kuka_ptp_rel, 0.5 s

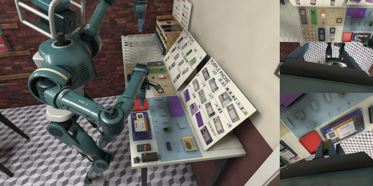R joints 84 26 -83 106 -94 95 -98, 412 -58 100, 0 0 -100, -5 -100 0, 13. L joints 155 45 -123 93 -47 106 -139, 381 263 401, 0 0 -100, 0 -100 0, 110. Torso joints 388. Base. Camera 488 -760 776, -9 75 -65, 99 11 -2

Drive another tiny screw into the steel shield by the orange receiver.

R: PTP_REL {A1 0.51, A2 -0.08, A3 -1.04, A4 -0.16, A5 0.29, A6 -0.86, A7 -54.15}
R: GRIP(0.0)
